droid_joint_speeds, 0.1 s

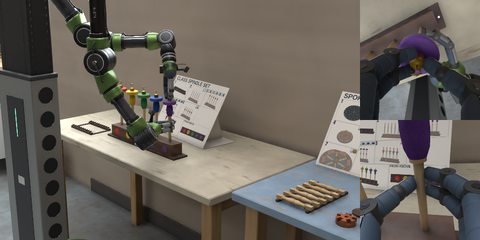R joints 61 -8 45 78 -99 -54, 378 -277 145, 100 7 0, 7 -100 0, 6, tips 0 -12 145, 12 12 146, -12 12 146. L joints -53 30 63 36 -82 105, 383 -279 263, 2 3 -100, -60 -80 -4, 7, tips 0 12 143, 12 -12 145, -12 -13 145. Torso joints 837. Base. Camera -1142 -1767 740, 70 66 -26, 68 -73 0

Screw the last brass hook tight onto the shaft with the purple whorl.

[0.01, 0.35, -0.37, -0.44, -0.29, -0.13, 1.00, 0.000, 0.000, 0.000, 0.000, 0.000, 0.000, 0.000, 0.000, 0.000, -0.04, 0.52, -0.91, -0.29, -0.96, -1.96, 1.00, 0.000, 0.000, 0.000, 0.000, 0.000, 0.000, 0.000, 0.000, 0.000, 0.000, 0.000, 0.000, 0.00]
